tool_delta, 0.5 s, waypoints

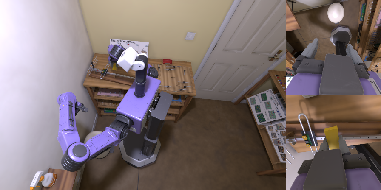R -226 1085 1067, 1 100 0, 100 -1 -5, 35. L -380 911 421, 0 100 0, 41 0 91, 94. Base. Camera 1233, 5 83 55, 100 -6 0

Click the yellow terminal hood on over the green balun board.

R486379506501500518465 L500500500 B500500500
